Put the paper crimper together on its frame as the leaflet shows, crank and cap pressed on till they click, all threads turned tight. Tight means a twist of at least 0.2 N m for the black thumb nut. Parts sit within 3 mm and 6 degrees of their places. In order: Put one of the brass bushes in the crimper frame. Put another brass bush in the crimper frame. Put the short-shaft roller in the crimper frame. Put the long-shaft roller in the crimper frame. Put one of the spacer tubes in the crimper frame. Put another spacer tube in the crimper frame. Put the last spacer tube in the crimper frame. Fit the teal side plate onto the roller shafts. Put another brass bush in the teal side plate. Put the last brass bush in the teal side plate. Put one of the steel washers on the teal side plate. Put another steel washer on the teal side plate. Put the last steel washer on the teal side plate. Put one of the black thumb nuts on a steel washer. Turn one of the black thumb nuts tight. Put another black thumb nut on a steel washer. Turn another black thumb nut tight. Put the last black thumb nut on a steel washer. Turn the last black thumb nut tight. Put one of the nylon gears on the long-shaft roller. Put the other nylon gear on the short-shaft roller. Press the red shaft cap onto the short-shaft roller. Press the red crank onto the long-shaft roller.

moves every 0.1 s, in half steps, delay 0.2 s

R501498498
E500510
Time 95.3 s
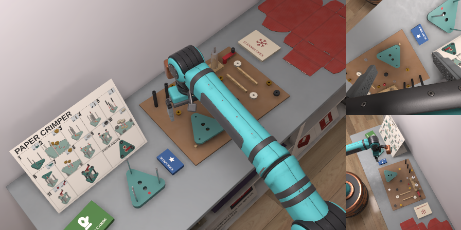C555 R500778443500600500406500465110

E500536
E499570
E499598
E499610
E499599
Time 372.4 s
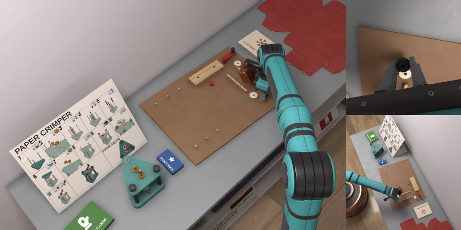C555 R567840501501600500459500409025

R350462406498408501500
R351462407498402500500
R352462407498398502500
R354462407498394502500
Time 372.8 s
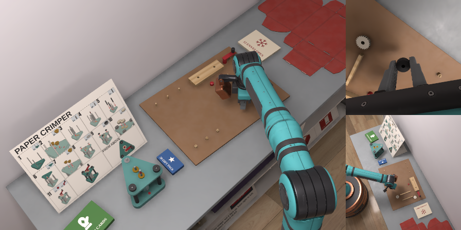C555 R544834487501600500505500400025

R353462406499392502500
R353462407499392502500
R353462407499392502500
R353464407499392502500
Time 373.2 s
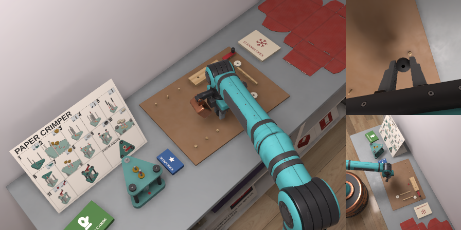C555 R521828472501600500559500419025

R353464409498392501500
R352462408498392501500
R353462408498396501500
R353462407498400501500
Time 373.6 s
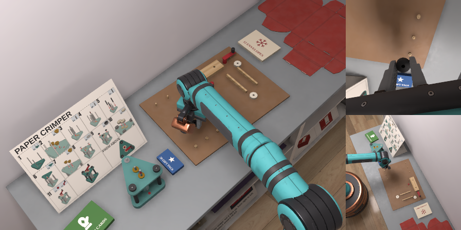C555 R494822456501600501596499473025

R353462409498404502500
R352464408498410502500
R353464407498418502500
R360466413498430501500
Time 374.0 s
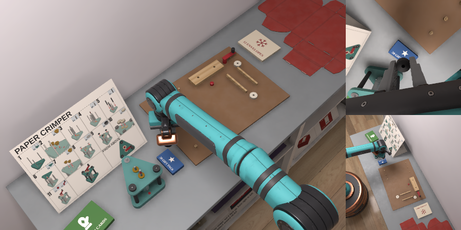C555 R474817443501600501598499520025

R372468420497440501500
R395472433499454502500
R419478448499468502500
R450486467499482502500
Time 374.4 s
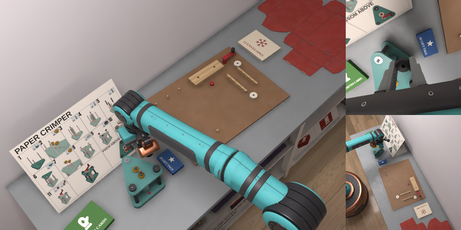C555 R452811430501600500583499555025

R475490483
R492496494500496500500
hold
hold
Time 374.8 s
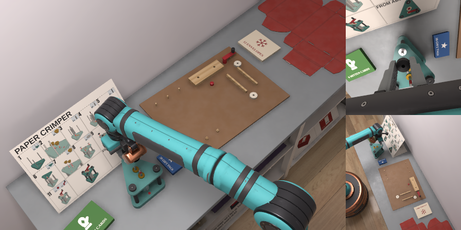C555 R443809425500600500577500564025

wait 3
R506498500
R507498501
hold
hold
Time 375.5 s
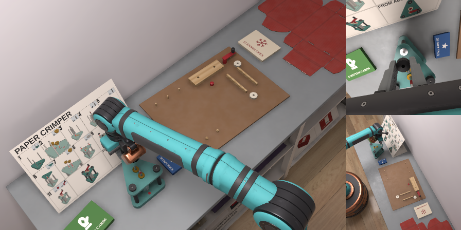C555 R443810425501600500576500564025

hold
R501496498500500500507
R501500498
R500504500
R502510501
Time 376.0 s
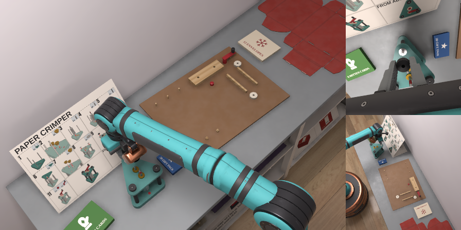C555 R444810425501600500576500564025

R500512503
R502512501
R502512501
R503512500
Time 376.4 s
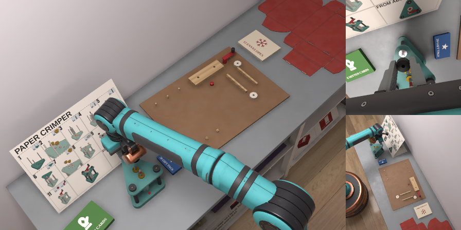C555 R443812425501600500577500564025

R503512500
R503512500
R501512498
R501512498
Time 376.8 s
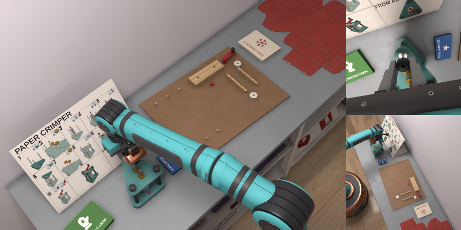C555 R443814426501600500577500564025

R503512497
R504512498
R504512498
R503512500
